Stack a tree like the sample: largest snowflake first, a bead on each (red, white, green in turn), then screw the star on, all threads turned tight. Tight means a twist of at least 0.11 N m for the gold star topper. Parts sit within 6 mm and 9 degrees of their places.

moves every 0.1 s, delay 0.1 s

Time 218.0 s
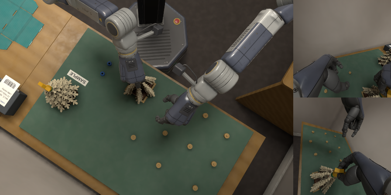C583 R496726297500600500513500401007t515535624i524554625m506558626r491541558l479540553e431701367 L515710267459590514541504591031t515484625i515422626m506456574r490460566l479461560e604660338

R500499502500530501500t500507498i499496499m500496499
R500497502t500499500i500501500m500501500r500500501
R498489502t500498500i500502500m500502500
R499483502500496500500t500498500i500503500m500503500
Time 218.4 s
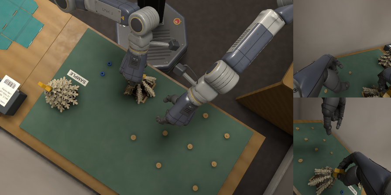C583 R496726297500600500468500405009t515533625i524555626m506559627r491541558l479540552e441702361 L516710267459590514541504591031t515484625i515422626m506456574r490460566l479461560e604660338

R499488501501478501500t500497500i500504500m500504500e484495501
R499497501501459501500t500492500i501512499m500509499r500500502l500499502e470495513
R499500501500450500500t500494500i500513499m500507499r500498503l500499505
R499500501500448500500i499508500r500500505e462485508
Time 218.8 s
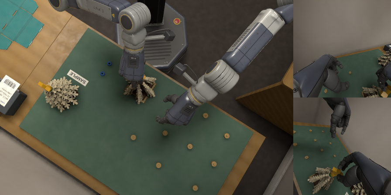C583 R496721298499600501499501400019t515529624i524561625m506564626r491541559l479540553e435700363 L516710267459590514541504591031t515484625i515422626m506456574r490460566l479461560e604660338

R500500501500448500500i499502501l500500503
R500500501500448499500r499501503l500500502
R500500500501448499500i500499500l500500502
R500500500501448499500r500500502
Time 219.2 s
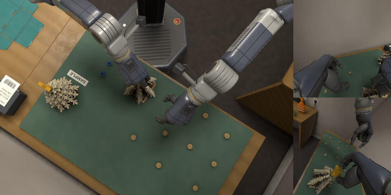C583 R496721298499600500570501429029t515525624i524569626m506569625r490540564l478539558e419692363 L515710267459590514541504591031t515484625i515422626m506456574r490460566l479461560e604660338

R501499500500448499500r500500502
R502499500500448499500
R502499501500448499500
R502499501500448499500
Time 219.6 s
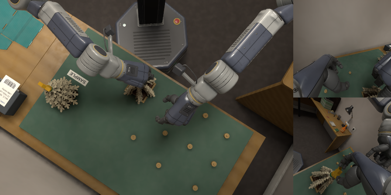C583 R496721297499600500600501499029t515525624i524569625m506569625r490540566l478539559e417680349 L515710267459590514541504591031t515484625i515422626m506456574r490460566l479461560e604660338

R501499501500449500500
R501499502500449500500e535475462
R501499502500448500500
R501499502500452500500
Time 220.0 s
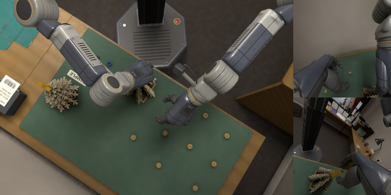C583 R496721297500600500571500570029t515525624i524569625m506569625r490540566l478539559e429671332 L515710267459590514541504591031t515484625i515422626m506456574r490460566l479461560e604660338

R501499502500471500500
R500499501500490500500
hold
hold
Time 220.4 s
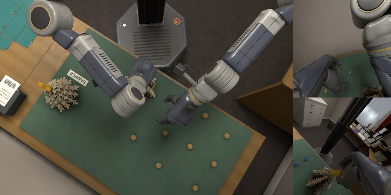C583 R497721297500600500532500595029t515525624i524569625m506569625r490540566l478539559e439666325 L516710267459590514541504591031t515484625i515422626m506456574r490460566l479461560e605660338

hold
hold
R500500502499490500500
R500501502500481500500e515490491
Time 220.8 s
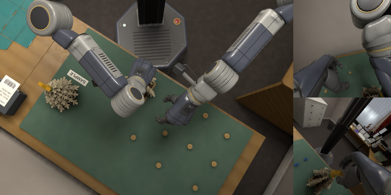C583 R496721297500600500532500595029t515525624i524569625m506569625r490540566l478539559e439665325 L515710267459590514541504591031t515484625i515422626m506456574r490460566l479461560e604660338

R500507502500486500500
R500514501500495500500t500505500i500496500m500495500
R500512502i500495500
R500506502500503500500t500505500i500495500m500495500
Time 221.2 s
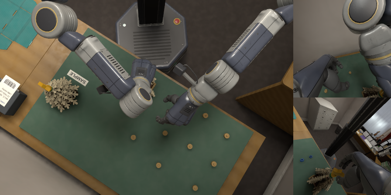C583 R496724297500600500514500599027t515526624i524568625m506568626r490540566l478539559e444664323 L516710267459590514541504591031t515484625i515422626m506456574r490460566l479461560e605660338

R499502501499520500500t500504500i500495500m500494500
R499500501499539500500t500504500i500495500m500495500
R498499501500548500500t500504500i500495500m500494500e464517522
R498499501500549500500t500500499i500494500m500499500
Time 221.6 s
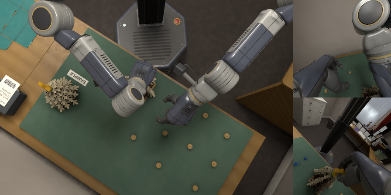C583 R497726297500600500543500590014t515532625i524561626m506561626r490540566l478539559e437669327 L516710267459590514541504591031t515484625i515422626m506456574r490460566l479461560e605660338

R498499501500548500500t501500500i500494500m500499499
R499500501500548500500i500494500e469520535
R499500501500549500500i500495500m500497499
R499499502500549500500t502511497i499496498m499492497r500500499
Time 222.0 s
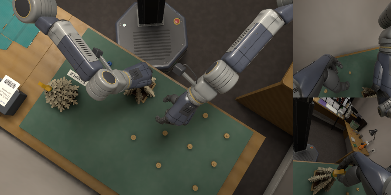C583 R496726297500600500592500538012t514531625i524554626m507561626r490540566l478539559e423677341 L515710267459590514541504591031t515484625i515422626m506456574r490460566l479461560e605660338

R500500502499548500500t503522492i497492496m499488495r500500497l501500497
R500500502499548500500t504530488i497489494m499485493e492518533
R500499502500549500500t503527489i497488494m499487494r500500497
R500499502500549500500t503527489i497486494m499486494r500500497l501501498
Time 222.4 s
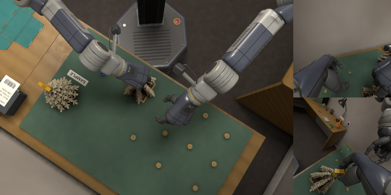C583 R496726297499600499594501466008t515534624i523554625m506559625r490540564l479539557e416686357 L515710267459590514541504591031t515484625i515422626m506456574r490460566l479461560e604660338

R500499501500549500500l501501498
R500499501500549500500r500500497l500500498
R501499502500549501500l500500498
R500499502500549501500r500501497l500500498
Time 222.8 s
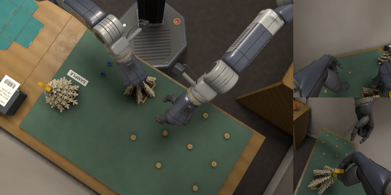C583 R496726297500600500546500411007t515534624i524553625m506558626r490540561l479540555e425698368 L515710267459590514541504591031t515484625i515422626m506456574r490460566l479461560e604660338

R500499502500549501500e535509485
R499500502500546501500t501521492i497490495m500490495l500500499
R499499502500529501500t500507498i499496499m500497499r500499501l500500501
R500497502t500499500i500501500m500501500
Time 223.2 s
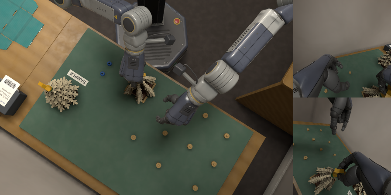C583 R496726297500600500476500403007t515533624i524553625m506558626r490541558l479540553e440703364 L515710267459590514541504591031t515484625i515422626m506456574r490460566l479461560e604660338

R499489502t500498500i500502500m499502500
R499483502500496501500t500497500i500503500m500503500
R500488502501478500500t500496500i500504500m500504500e485496501
R500497501501459500500t500492500i501514500m500508500r500500503l500500502e472497515
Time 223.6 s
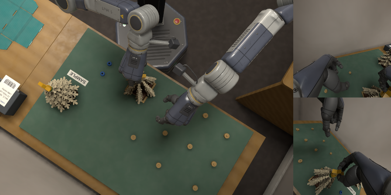C583 R496722298500600499470499405013t515531624i524557626m506561626r490540559l478540554e442702361 L515710267459590514541504591031t515484625i515422626m506456574r490460566l479461560e604660338

R499500501500450500500t500495500i500514499
R499500501500448500500i500509499m500504499r500500503e464487507
R499500501500448500500i499501500r500500502l500500502
R499500500500448500500r500500502
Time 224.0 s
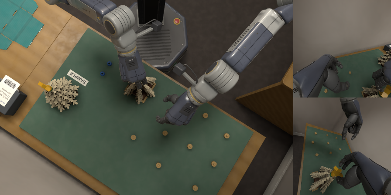C583 R496721298499600500538501407029t514525624i524570625m506568626r490540562l478540555e428699366 L515710267459590514541504591031t515484625i515422626m506456574r490460566l479461560e604660338

R500500500500448499500r500500502l500500502
R501499500501448499500r500500502l500500502
R501499500501448499500
R501499501500448499500r500500502l501499502
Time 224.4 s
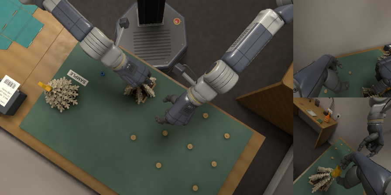C583 R495721297499600500592501461029t514524624i523569625m506568625r490540565l478540558e417687357 L515710267459590514541504591031t515484625i515422626m506456574r490460566l479461560e604660338

R502499501500449499500
R502499501500449499500t501501500
R502499501500448500500e529474459
R501499501500448500500
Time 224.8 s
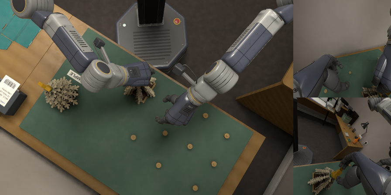C583 R496721297500600500593500537029t515525624i523569625m506568625r490540566l479539560e423677341 L515710267459590514541504591031t515484625i515422626m506456574r490460566l479461560e604660338

R501499502500448500500
R501499502500452500500e538478473
R500499502500471500500
R500499502500490500500
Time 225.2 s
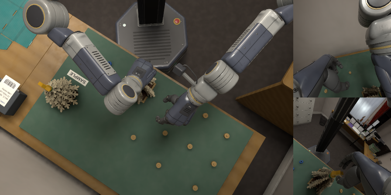C583 R496721297500600500540500592028t515525624i523569625m506568625r490540566l479539560e437667326 L515710267459590514541504591031t515484625i515422626m506456574r490460566l479461560e604660338

hold
hold
hold
hold
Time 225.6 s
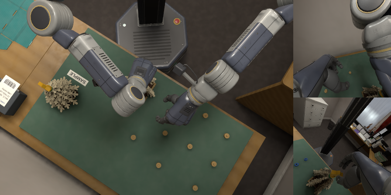C583 R496721298500600500532500595028t515525624i523569625m506568625r490540566l479539560e439666325 L515710267459590514541504591031t515484625i515422626m506456574r490460566l479461560e605660338

R500500501500486500500
R500501501500474500500
R501507501500481500500
R501514502t500504500i500496500m500496500
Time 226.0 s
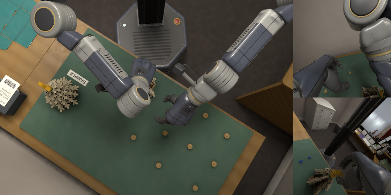C583 R496721297501600500513500599028t515525624i523569625m506568625r490540566l479539560e444664323 L515710267459590514541504591031t515484625i515422626m506456574r490460566l479461560e604660338

R499512502t500505500i500495500
R499505502499503500500i500495500m500496500
R499501501499521500500t500504500i500495500m500496500e486504505
R499500501500540500500t500504500i500495500m500496500
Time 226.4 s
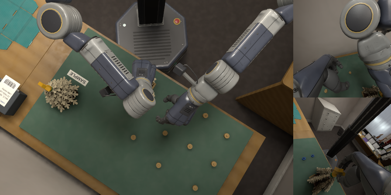C583 R497726297500600500509500600020t515530624i523564626m506564625r490540566l479539560e445666324 L515710267459590514541504591031t515484625i515422626m506456574r490460566l479461560e605660338

R498500501500548500500t500504500i500494500m500496500
R498499501500549500500t500502500i500494500m500498500e463520527
R499499501500550500500t500499500i500494500m501500500
R499500501499550500500i500494500e468522535
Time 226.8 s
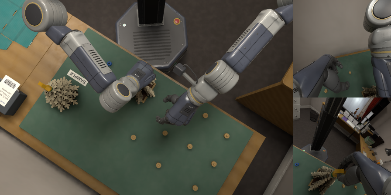C583 R496726297500600500569500573012t515532625i524557626m506562626r490540566l479539560e431673332 L515710267459590514541504591031t515484625i515422626m506456574r490460566l479461560e605660338

R499500501499550500500t501506499i500497499m500497499r500501499
R499500502500549500500t502518494i499495497m499491496r500500498l500500498
R499500502500549500500t504528489i498491495m499486494r500500497e485520538
R499499501500550500500t504528488i497487494m499485493r500500497l501500497
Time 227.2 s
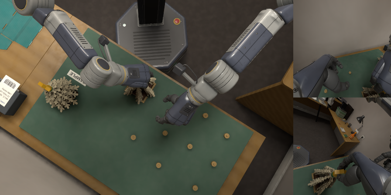C583 R496726297499600500600501506010t515533624i524554626m507562626r490540566l479539559e419683349 L515710267459590514541504591031t515484625i515422626m506456574r490460566l479461560e605660338

R500499502500550499500r500500497
R501499502499549500500t503526489r500500497l501501497
R500499502500549500500r500500497
R500499502500550500500r500500497l500500498
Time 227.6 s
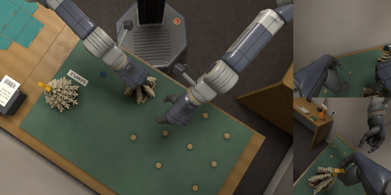C583 R496726297500600500577500436007t515535624i525554625m507561625r491540562l479539556e420693365 L515710267459590514541504591031t515484625i515422626m506456574r490460566l479461560e604660338

R500499502500550501500m499487494r499500497l500500498
R500499502500550501500e537515496
R500499502500550501500r500501498l500501498
R500499502500547501500t502520493i497490496m499490496r500501499
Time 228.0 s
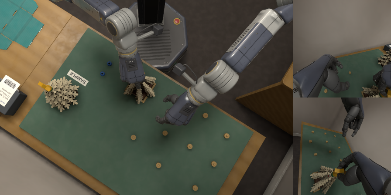C583 R496726297501600500512500401007t515535624i525554625m507561625r490540559l479540553e435703370 L515710267459590514541504591031t515484625i515422626m506456574r490460566l479461560e604660338

R500499502500529501500t501507498i499497499m500497499l501500500
R500497502501510501500t500499500i500501500m500501500r500499501l500499501
R498490502501502501500t500498500i500502500m500502500
R499484502500497501500t500497500i500503500m500503500e496493487
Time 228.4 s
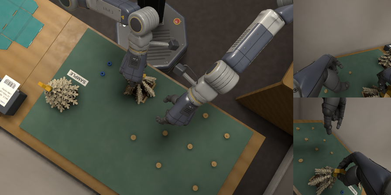C583 R496726298500600500468500405010t515534624i525555626m507562625r490540558l479540553e443704364 L515710267459590514541504591031t515484625i515422626m506456574r490460566l479461560e604660338

R500488501500478501500t500496500i500504500m500504500e484496501
R499496501501458501500t500493500i500512499m500506500r500500503l500500503e474499516
R499500501501450500500i499512499m500504500e469496518
R499500501500448499500i499507500l501499503
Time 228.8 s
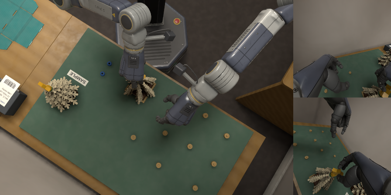C583 R496721298499600501500500400020t515529624i525561625m507567625r490539559l478540554e437703365 L515710267459590514541504591031t515484625i515422626m506456574r490460566l479461560e604660338

R500500501500448499500r500500502l501499503
R500500500500448500500r500500502
R500500500500448500500m499500500r500500502
R500499500500448499500r500500502l500500501
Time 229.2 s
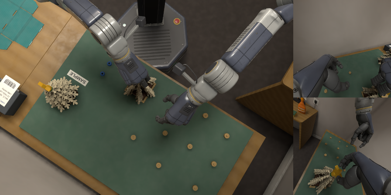C583 R496722298498600500570501429028t515526624i524569625m507569625r491539563l479538558e423695365 L515710267459590514541504591031t515484625i515422626m506456574r490460566l479461560e604660338

R501499500501448499500l500500501
R501499501501449499500
R502498501500449499500r499501501l500501501
R502499501500448499500
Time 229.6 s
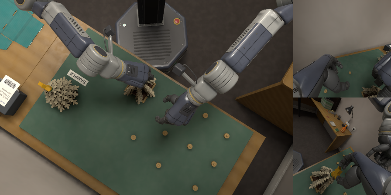C583 R495722297499600500600501499028t515525624i524569625m506569625r491539565l479538559e419684350 L515710267459590514541504591031t515484625i515422626m506456574r490460566l479461560e604660338

R502499501500448500500r500501501e527472457
R502499502500448500500
R501499502500448500500
R501499502500452500500
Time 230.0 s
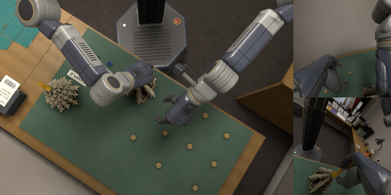C583 R496721297500600500571500571028t515525624i524569625m506569625r490540566l479539560e430673333 L515710267459590514541504591031t515484625i515422626m506456574r490460566l479461560e604660338

R501499502500471500500e524485484
R500499502500490500500
hold
R498500501
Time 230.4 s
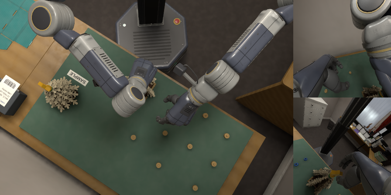C583 R497721297500600500532500595028t515525624i524569625m506569625r490540566l479539560e440667325 L516710267459590514541504591031t515484625i515422626m506456574r490460566l479461560e605660338

R499500501500498500500
R500500501500483500500
R500501502499470500500e521485488
R501508502500478500500e517485490
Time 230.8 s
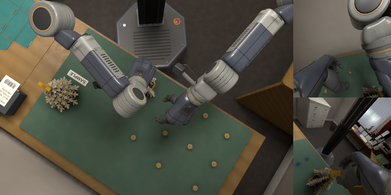C583 R496721297501600500521500598028t515525624i524569625m506569625r490540566l479539560e442666324 L515710267459590514541504591031t515484625i515422626m506456574r490460566l479461560e604660338

R501514501500492500500t500503500i500496500m500495500e510495496
R499511501t500504500i500495500
R498505502500504500500i500495500m500495500
R498502502500522500500t500504500i500495500m500495500
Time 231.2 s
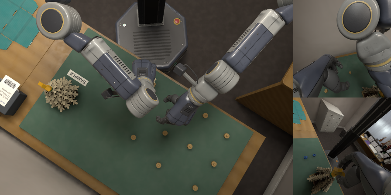C583 R497726297501600500501500600023t515528624i524565625m506565626r490540566l479539560e446663322 L516710267459590514541504591031t515484625i515422626m506456574r490460566l479461560e605660338

R499500501500540500500i500495500m500495500
R499499501500549500500t500503500i500495500m500494500e464516519
R499499501499550500500t500503500i500495500m500499499
R499500501499550500500t500499500i500495500e462519530
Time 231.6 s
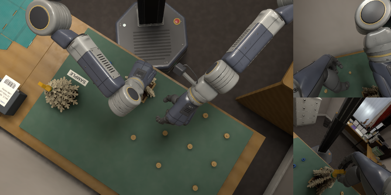C583 R496726297500600500550500587014t515531624i524559626m506561626r490540566l479539560e435668328 L515710267459590514541504591031t515484625i515422626m506456574r490460566l479461560e605660338

R499500501500551500500i500494500
R499499501500551500500i500494500
R499499501500550500500t501507499i499498499m500497499e474519537
R499500502500550500500t503519495i498494497m500492497r500500498l500500498
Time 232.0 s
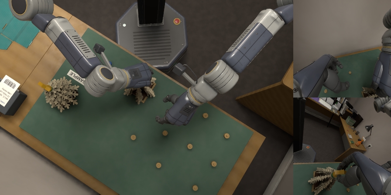C583 R496726297499600500596501528013t514529624i524553626m506562625r490540566l479539560e420677343 L515710267459590514541504591031t515484625i515422626m506456574r490460566l479461560e605660338

R499500502500551500500t504528490i497491494m499487494r500500497
R500500502499551500500t504527489i497487493m499486493l501500497
R500499502499550500500i497485493m499486493r500500497
R500498501500550500500t503525490m500487495r500500497l501501498
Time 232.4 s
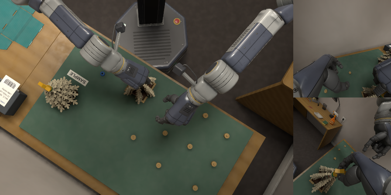C583 R496727297499600500588501453008t515534624i523554625m506560625r490540563l479539558e415686359 L515710267459590514541504591031t515484625i515422626m506456574r490460566l479461560e604660338

R501499501500551500500l500500498
R501499501500551500500m500487494r500500497l500500498
R500499501500551501500
R499499502500551501500t502526489i495487494r500501497l500501498e540512487
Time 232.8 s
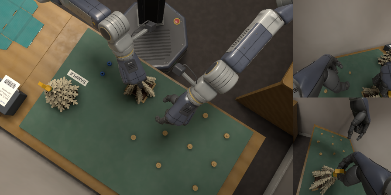C583 R496726297501600500532500405007t515534624i526553625m507559625r491540560l479540555e427699367 L515710267459590514541504591031t515484625i515422626m506456574r490460566l479461560e604660338

R500499503500548501500t502520493i496490496m499490496
R500499502500530501500t501507498i499497499m499497499r500500501l501500500
R500497502t500499500i501500500m500501500l500499501
R498490501t500498500i501502500m500502500
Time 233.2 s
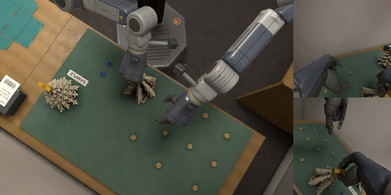C583 R496726298501600500469500405008t515534624i525554625m507560625r491541558l479540553e441703362 L515710267459590514541504591031t515484625i515422626m506456574r490460566l479461560e604660338

R499484502500497501500t500497500i500503500m500503500
R499488502500479501500t501496500i500504500m500504500e484495501
R499496501501458501500t500493500i500513499m500507500r500500502l500500502e469495514
R499500501501449500500t500495500i499512500l501499503e464491516
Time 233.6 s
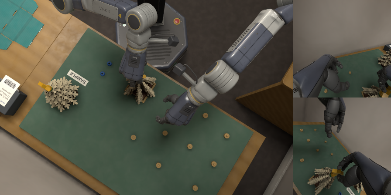C583 R496721298500600500481500402015t515530624i526557625m507563626r491540560l478540554e438701361 L515710267459590514541504591031t515484625i515422626m506456574r490460566l479461560e604660338

R499500501500448500500i498509500m499503500
R499500500500448500500i498502501r499500502l501499502
R500500500500448499500i499500500l500500502
R501500500501448499500r500500502
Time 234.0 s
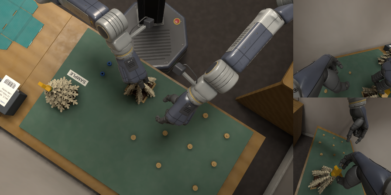C583 R496722298498600500555501417028t515525624i524569625m506568626r491540562l479538557e423695364 L515710267459590514541504591031t515484625i515422626m506456574r490460566l479461560e604660338

R501500500501449499500r500500502
R501499500500449499500r500500502l500500501
R501498501500448499500r500500502
R501498501500448499500
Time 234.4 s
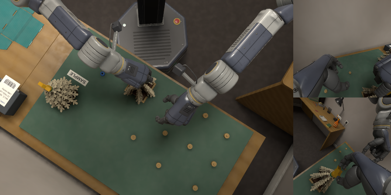C583 R496722297499600500598501479029t515525624i524568625m506568626r490540564l479539559e416683353 L515710267459590514541504591031t515484625i515422626m506456574r490460566l479461560e604660338

R502499501500448499500
R502499501500448500500e530476460
R502499502500448500500
R501499502500449500500
